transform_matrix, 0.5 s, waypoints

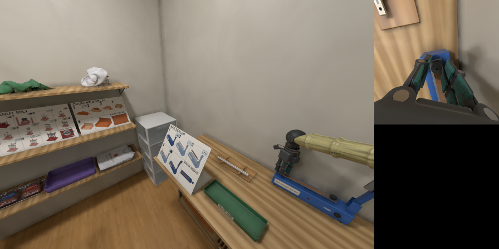R 913 -179 110, 4 -2 -100, 69 -72 4, 33. Camera 130 45 687, 78 45 -43, 50 -87 0
matrix: 0.723 0.689 0.042 0.913 0.690 -0.723 -0.019 -0.179 0.017 0.043 -0.999 0.110; gripper: 0.033

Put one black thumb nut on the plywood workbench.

matrix: 0.975 -0.219 0.045 0.913 -0.218 -0.976 -0.024 -0.178 0.050 0.013 -0.999 0.110
